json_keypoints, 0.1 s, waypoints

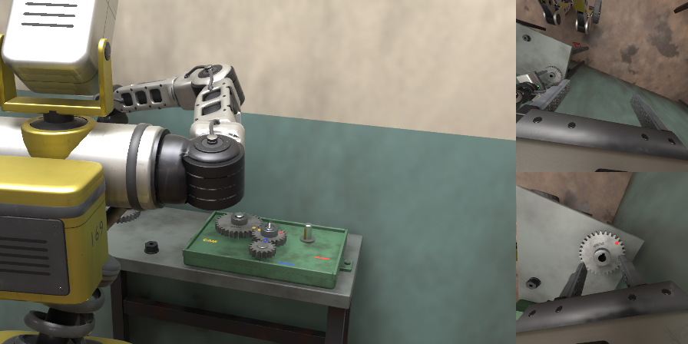R 467 68 863, 0 -1 -100, 90 43 0, 58. L 328 321 1156, 0 0 -100, 0 100 0, 110. Base. Camera -748 -353 1385, 93 8 -35, 10 -99 4
{"right": {"points": [466.6, 68.9, 982.7, 431.6, 51.3, 862.8, 501.5, 85.0, 862.6]}, "left": {"points": [328.1, 321.2, 1275.7, 328.2, 386.2, 1155.8, 328.2, 256.2, 1155.7]}, "base": [0.0, 0.0, 0.000]}

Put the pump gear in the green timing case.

{"right": {"points": [467.7, 68.4, 978.1, 433.2, 51.0, 858.0, 503.1, 84.7, 858.1]}, "left": {"points": [328.7, 321.3, 1275.4, 328.7, 386.3, 1155.4, 328.7, 256.3, 1155.5]}, "base": [-0.4, 0.1, 0.000]}
